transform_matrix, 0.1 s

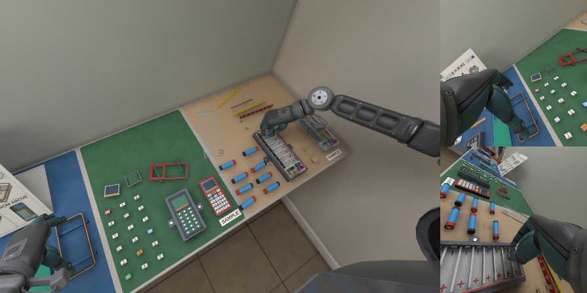R 425 -358 873, 4 10 -99, 52 85 10, 4, tips 15 32 125, 16 61 126, 6 43 74, -10 40 66. L 368 312 980, 0 1 -100, -100 0 0, 96, tips 15 12 123, 21 -106 124, 4 -106 125, -13 -107 122. Base. Camera 184 50 1499, 39 -30 -87, -51 -86 7
right matrix: -0.853 0.520 0.040 0.425 0.521 0.848 0.099 -0.358 0.018 0.105 -0.994 0.873; gripper: 0.004; thumb: 0.015 0.032 0.125; index: 0.016 0.061 0.126; middle: 0.006 0.043 0.074; ring: -0.010 0.040 0.066
left matrix: -0.001 -1.000 0.002 0.368 -1.000 0.001 0.006 0.312 -0.006 -0.002 -1.000 0.980; gripper: 0.096; thumb: 0.015 0.012 0.123; index: 0.021 -0.106 0.124; middle: 0.004 -0.106 0.125; ring: -0.013 -0.107 0.122
base: 0.000 0.000 0.000

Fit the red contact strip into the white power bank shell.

right matrix: -0.654 0.753 0.067 0.461 0.756 0.650 0.079 -0.371 0.016 0.102 -0.995 0.873; thumb: 0.015 0.033 0.125
